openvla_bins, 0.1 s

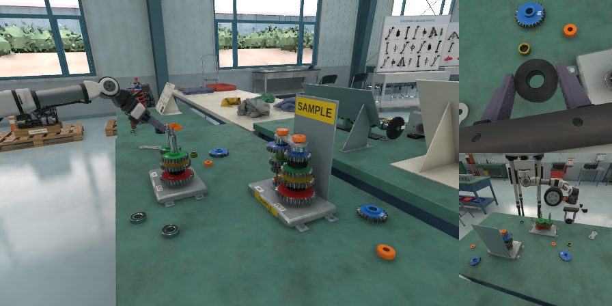R -259 -98 970, 68 54 50, 40 30 -87, 51. Base. Camera 389, -3 -94 -35

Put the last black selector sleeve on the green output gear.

133 119 112 128 128 128 96 128 128 128
